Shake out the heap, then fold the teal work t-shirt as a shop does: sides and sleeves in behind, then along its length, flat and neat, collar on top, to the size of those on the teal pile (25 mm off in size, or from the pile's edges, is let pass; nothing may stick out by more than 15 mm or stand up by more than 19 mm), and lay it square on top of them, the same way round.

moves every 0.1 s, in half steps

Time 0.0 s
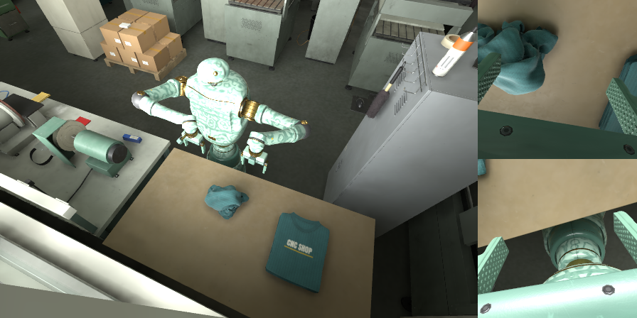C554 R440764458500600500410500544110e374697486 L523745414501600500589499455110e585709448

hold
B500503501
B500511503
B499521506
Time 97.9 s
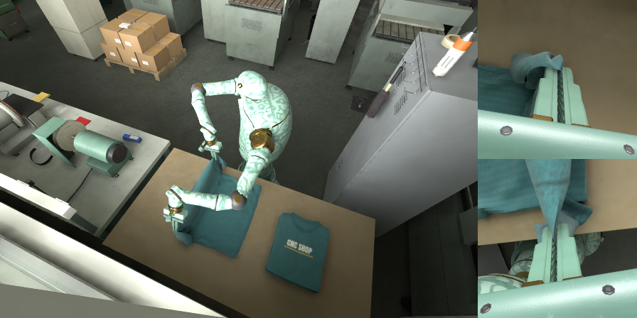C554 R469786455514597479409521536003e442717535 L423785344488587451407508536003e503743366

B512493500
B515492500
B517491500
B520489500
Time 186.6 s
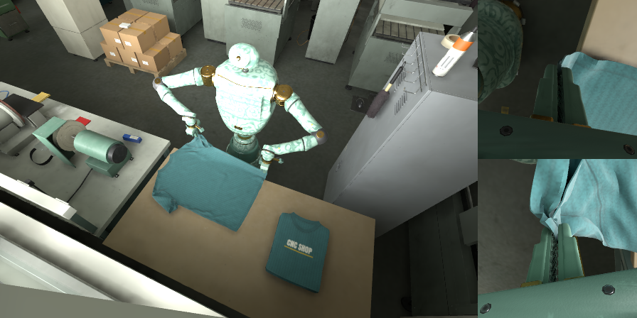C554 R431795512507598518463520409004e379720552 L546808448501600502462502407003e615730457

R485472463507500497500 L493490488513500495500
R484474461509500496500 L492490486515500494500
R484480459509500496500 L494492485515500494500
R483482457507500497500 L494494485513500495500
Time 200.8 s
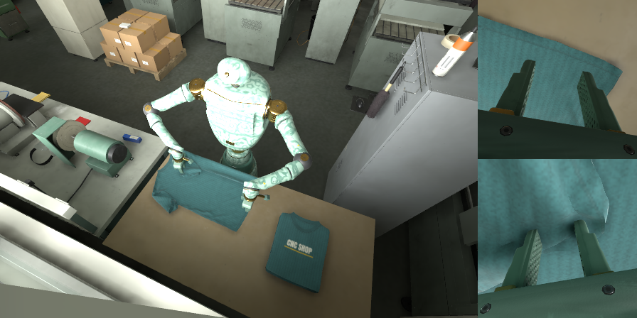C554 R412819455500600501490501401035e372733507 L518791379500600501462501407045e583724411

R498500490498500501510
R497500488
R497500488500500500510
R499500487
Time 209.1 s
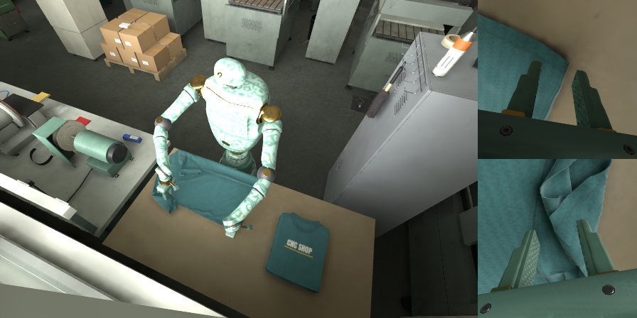C554 R400810400492598479464478410040e394736482 L499815355507598518463520409033e539737398

R499536498 L503526501
R500536500 L503524501
R500526500 L501518502
R500516500 L498510501
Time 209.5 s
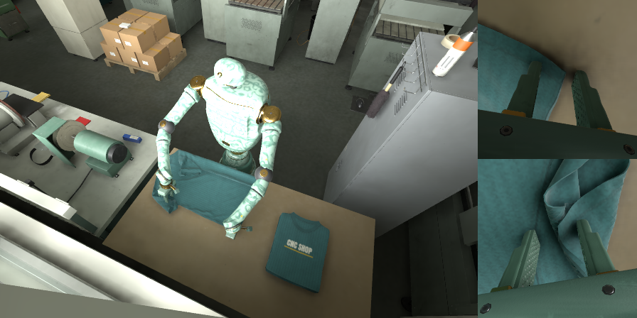C554 R400817400493598481463480409040e399740479 L499819355507598518463519409033e536739399

hold
hold
R500500500
hold
R500500500500500500493 L500504500500500500495
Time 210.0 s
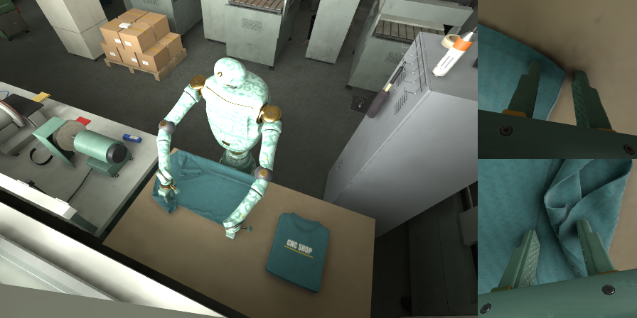C554 R400818400493598480464479409040e399740479 L499819355507598518463519409033e536739399

L501504502
R499500498500500500494 L502504503500500500493
L503502505
R500500500500500500493 L503502505500500500495
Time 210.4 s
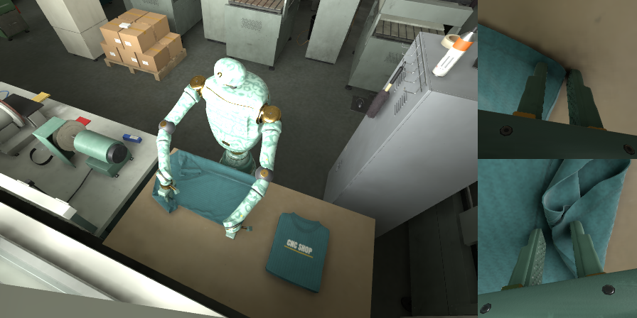C554 R400818400493598480464479409027e399740479 L499819355507598517463518409022e537739399

L502502506
R502498499500500500493 L502500506502500499495
hold
R500500500500500500495 L502500503500500500496
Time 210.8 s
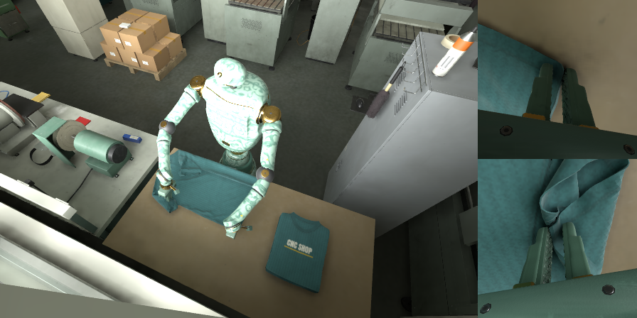C554 R400818400493598481464479409013e399740479 L499820356507598518463519409012e538740399

L503500505
R500500500500500500495 L503498505500500500495
hold
L500500504
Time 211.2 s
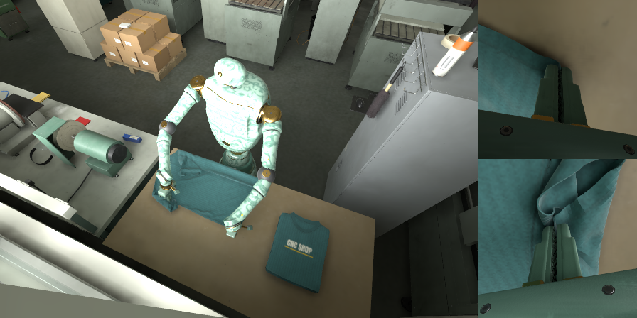C554 R400818399493598481464479409003e400741479 L500820356507598517463519409002e539739399

hold
R500498500
hold
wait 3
R498494501 L500496500
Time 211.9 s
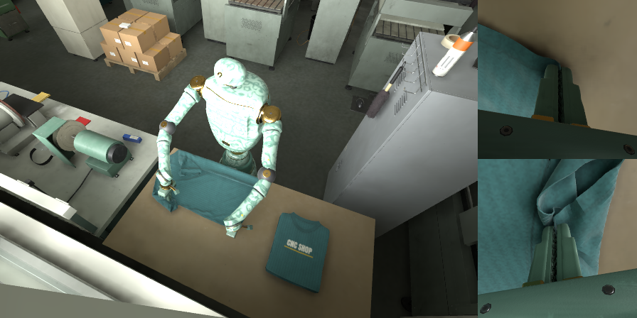C554 R400818399493598481464479409003e400740479 L500820357507598518463519409002e540740399

R497486499502500499500 L500494500
R495472496504500500500 L500490500
R492462495506500498500 L503488501
R492458495507500496500 L503486501
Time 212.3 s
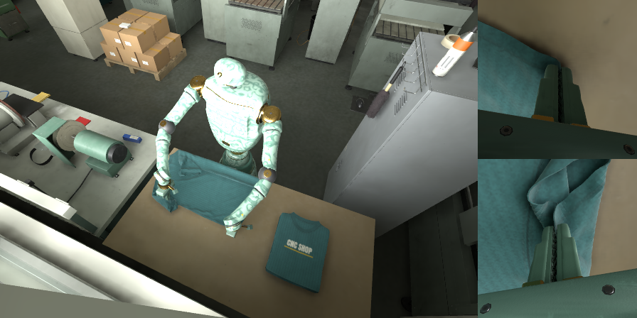C554 R399813399493598483463482409003e400738477 L500818357507598518463519409002e541739398

R493456497507500496500 L502484499
R493456497508500497500 L500484500
R492460498508500497500 L500486500
R495468496 L502490499
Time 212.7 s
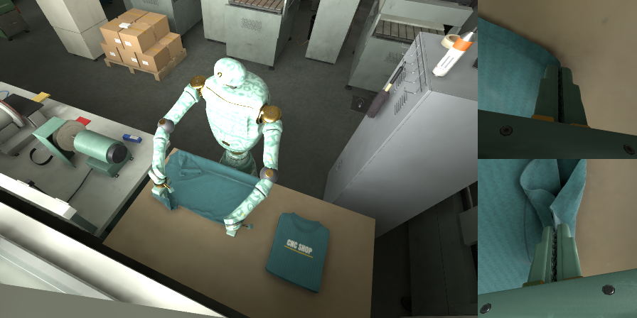C554 R397803398496599489463488408003e400733475 L500815356507598517463519409002e543737398

R497480499504500500500 L503494501
R498490501 L501496502
hold
hold
hold
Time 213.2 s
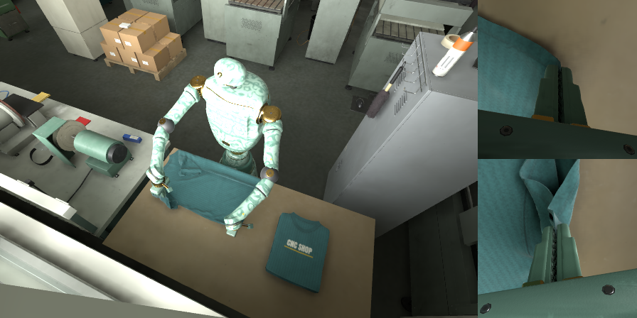C554 R396801397496599491463490408003e401732474 L500814356507598518463519409002e543737398

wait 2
R497496499499500498500 L501498502
R493492497496500498500 L501494502
R489482493494500494500 L502490503
R485476491493500493500 L502486506
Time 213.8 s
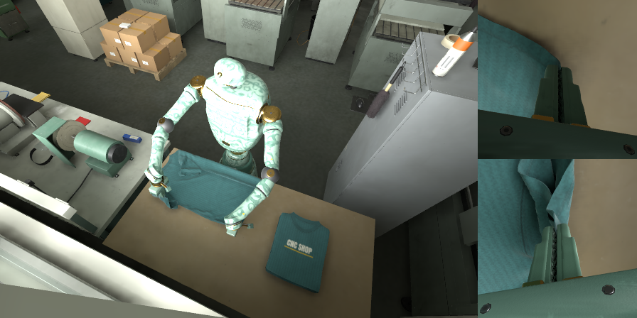C554 R395799396498599488463489408003e400731474 L500813357507598518463519409002e544736397

R482470490492498491500e486482504 L502482506e515484493
R480466491489498490500e482482509 L503480508e517482494
R480464494489498490500 L504480510
R483466496489498490500 L504482510
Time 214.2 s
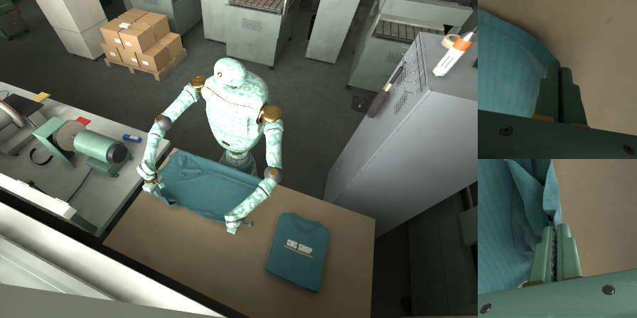C554 R391793394505598482463485408003e397728476 L501810358507598517463519409002e548733396

R486466500491498489500 L504482510
R486464504491498486500 L505482511498500501500
R486462509491498486500 L506484513
R488462510491498486500 L507484515
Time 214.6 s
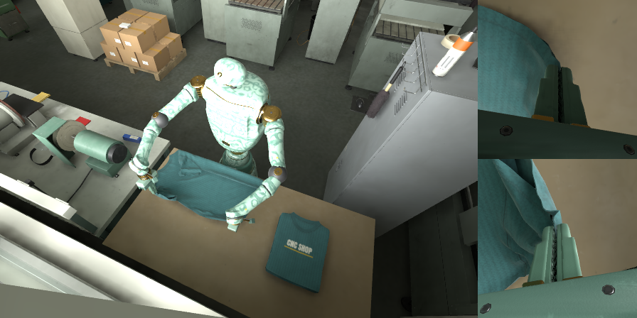C554 R388785395515596475463482409003e391726480 L502806361507598517463518409002e553731396

R490464511493496485500 L505484516
R493466511494496487500 L504486514498500501500
R499470513495498489500 L506488513
R503474517498498489500 L507488515
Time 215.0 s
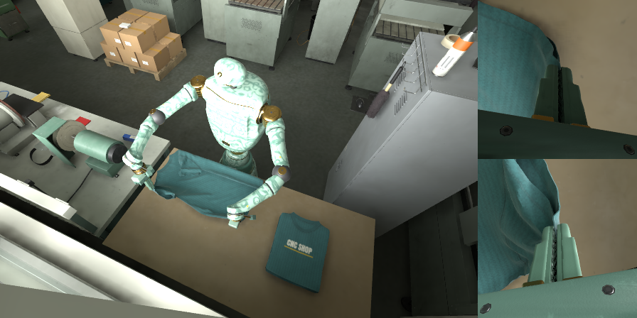C554 R386777397524593471463481409003e387725484 L503803364506599516463517409002e557730396

R512476526501498490500 L506488517498500501500
R515478535502500492500 L506488517497500502500
R517480541502500492500 L508490516497500502500
R517484541504498491500 L508492516497500502500
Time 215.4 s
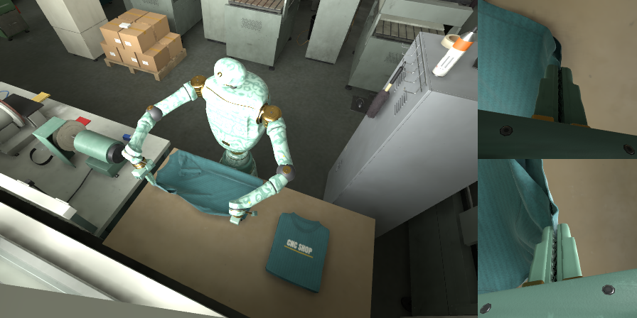C554 R389773404530591472463484409003e381725492 L505801367505599514463515408002e562728396

R516488540505498492500e478494533 L505494516494500502500
R517490539e477492535 L507496515494500502500
R517490539502500496500 L507494515492500503500
R516490540502500496500 L505494516493500504500
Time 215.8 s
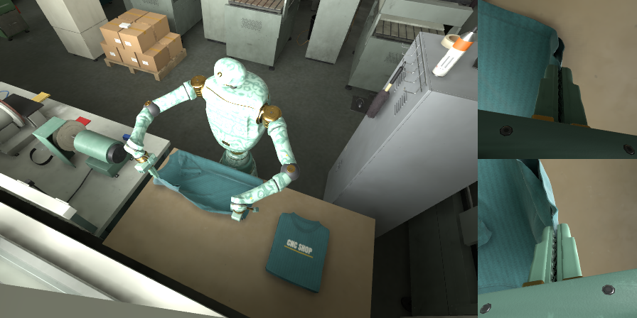C554 R392770412534590473463487408003e377724500 L506800371504600509463510408002e567727397

R515494535 L504498514495500503500
R515496531503498498500 L505498511496500500500
R509498522 L504498507496500500500
R504500514502500499500 L503500505
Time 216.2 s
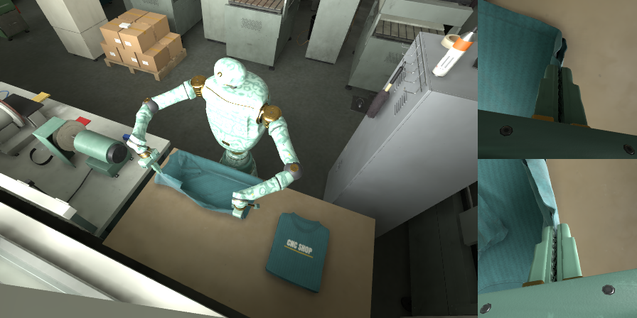C554 R395769419535590475463489408003e374724505 L507800373502600506463506407002e571727398

R503500508
hold
hold
L500498500
hold
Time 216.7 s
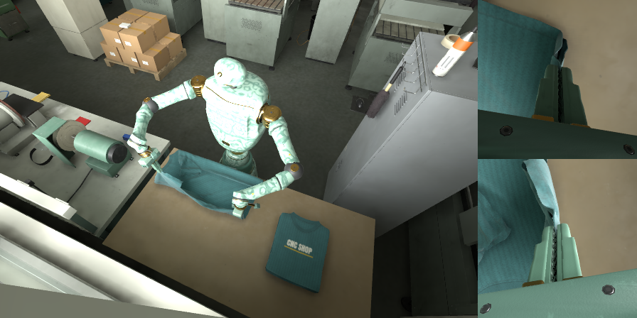C554 R395769420536590475463489408003e374724506 L507800373502600505463506407002e571727398

L500498500498500501500
hold
hold
hold
R503500505 L502500503
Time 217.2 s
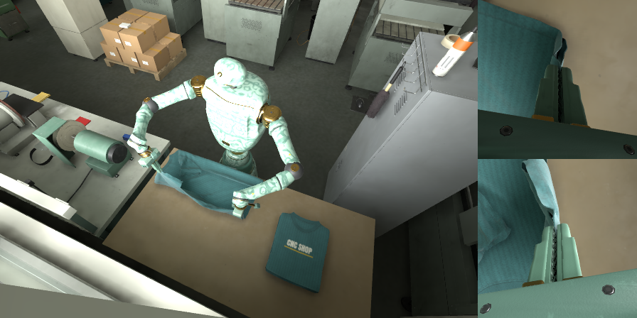C554 R395769420535590475463489408003e374724506 L507800373502600505463505407002e571727398

R505500511498500501500 L503500505496500500500
R508498521496500500500 L506498510492500503500
R514498529494500502500 L509498514490500504500
R517500539492500503500 L511498517489500505500
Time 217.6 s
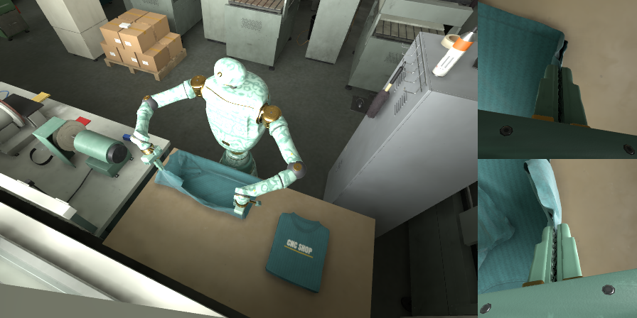C554 R397769425534590472463485408003e372724511 L508800375500600499463499407002e575726399

R517502541490500504500 L509498518487500506500
R517504541490500504500 L509498518486500504500
R518506543490500504500 L511500517486500504500
R517506541490500504500 L511502517487500506500
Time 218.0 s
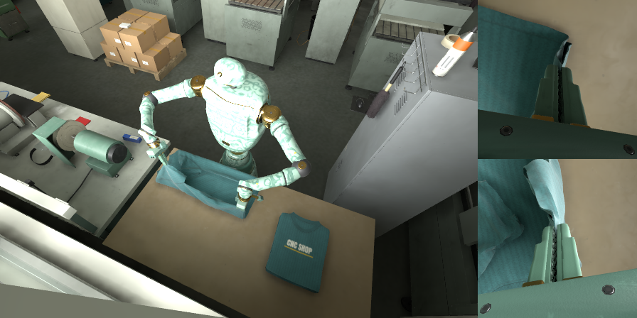C554 R401771434531588465463477410003e369726523 L510800379496599489463488408002e581726402

R517508541492500503500 L509502518487500506500
R518512540493500504500 L509502518486500504500
R518516540493500504500 L508504516486502504500
R516520540493500504500 L510506515487502506500
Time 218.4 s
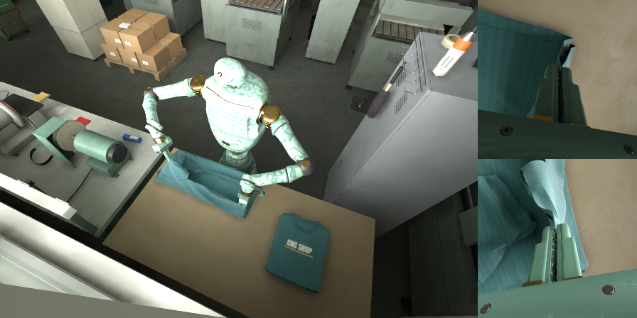C554 R405774443528587460464471411003e369727533 L512801383492597479463478410002e586726404

R515520538492500505500 L508506516487500506500
R516520537492500505500 L508506516486500504500
R516524537492500505500 L508508516486500504500
R515526535494500506500 L507508515487500506500
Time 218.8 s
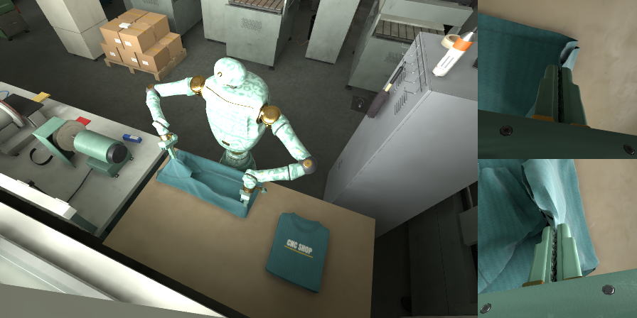C554 R408779451525586454465464414003e369727543 L514803387488595470464468412002e589727407

R512526535494500506500 L509510514487500506500
R512524530492502505500 L507510512487500506500
R512522526493502504500 L505508511489500505500
R509516518496500505500 L503506508492500503500
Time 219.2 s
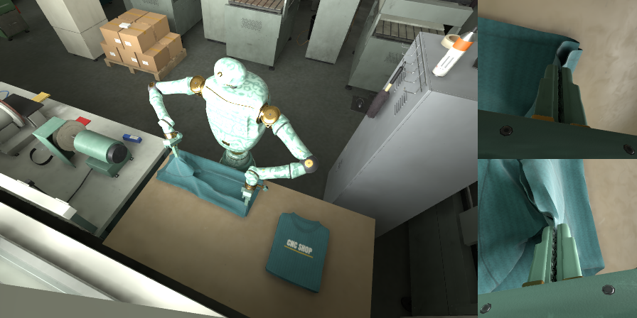C554 R410784457521584451465459416003e370728550 L515805389484591463466460415002e592729409

R504510510 L503504505496500500500
R500504504
hold
hold
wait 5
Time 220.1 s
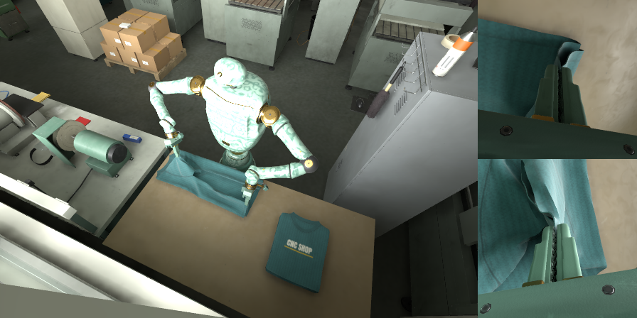C554 R411785458520584450466458416003e371728551 L515805390484591461466458416002e592729410

R501502502498500501500 L501500502498500501500
R502506506
R504512510498502501500 L503502505497500502500
R505516511497502502500 L504504510496500500500
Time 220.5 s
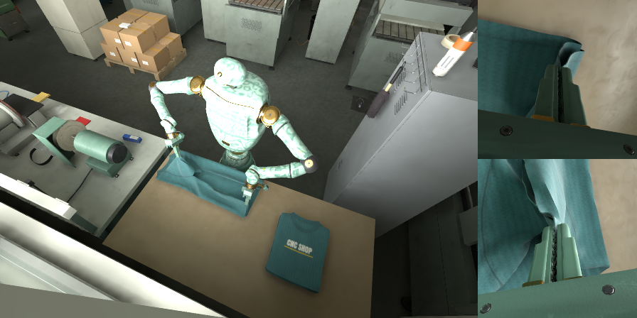C554 R411787459519584449466457416003e371728552 L516806390483590459467456417002e593729410

R507520515495500503500 L505506511494500502500
R508524516495500503500 L506506510494500502500
R505526516495500503500 L506508510493500504500
R505526516495500503500 L505508508493500504500
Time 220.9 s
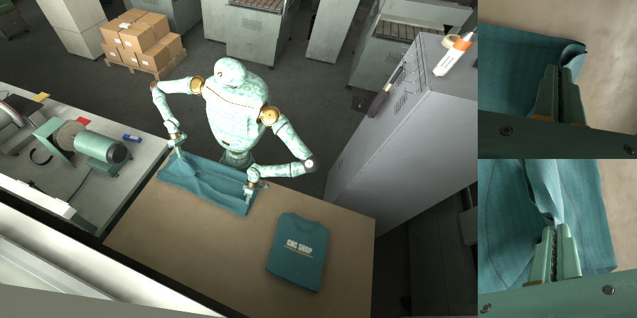C554 R412792462518582446467453418003e372729555 L517807393482588456468452419002e594730411

R505526516495500503500 L504508510494500502500
R507526515495502503500 L503508508494500502500
R507526515495502503500 L504508507492500503500
R506526513495500503500 L505508508492500503500
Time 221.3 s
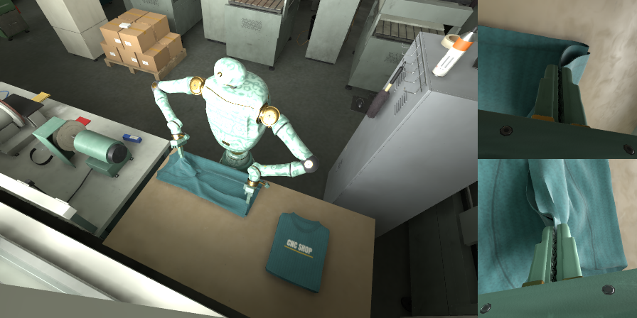C554 R414798465515581443467449420003e373731558 L517809394480585451468447421002e594732412

R503528512495500503500 L505510508494500502500
R503528512494500506500 L504512507494500502500
R503528512 L503512505492502503500
R504528510495502503500 L503510505493502504500
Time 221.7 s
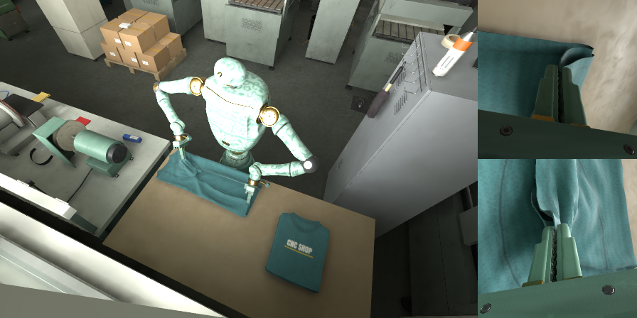C554 R414805468513579440469446422003e374733559 L518812396479582447469443424002e595734413

R503530508 L503510505495500503500
R502530506497500502500 L505512504494500502500
R499526506497500502500 L503512505494500502500
R500522504 L503510505495500503500
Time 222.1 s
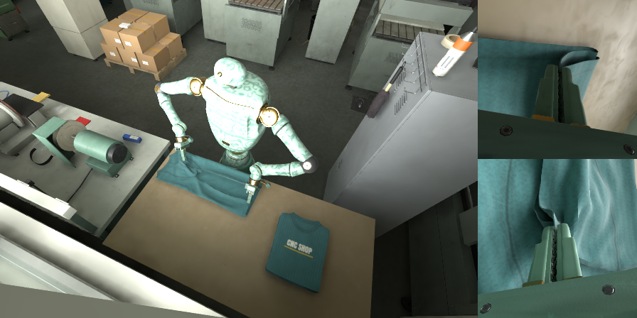C554 R414811469511577438469443424003e376737560 L519814397477580444470440426002e595736414

R502516503498500501500 L501506502
R501510502 L500504500497500499500
hold
hold
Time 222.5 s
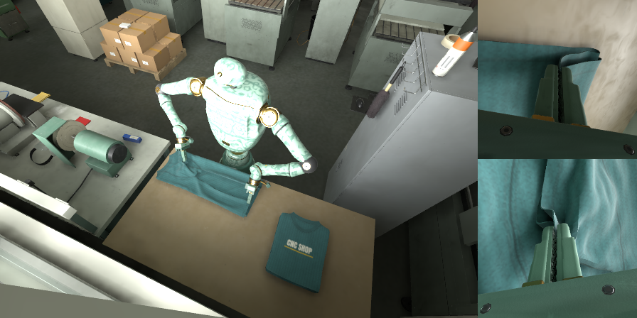C554 R415813469511577438469443424003e377738560 L519815397477579443470438427002e594737414

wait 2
R502496506500500500510 L503498505500500500510
R504494514499500498520 L506496510500500500520
R505492516 L509494514
R507492515500500500511 L507494512500500500512
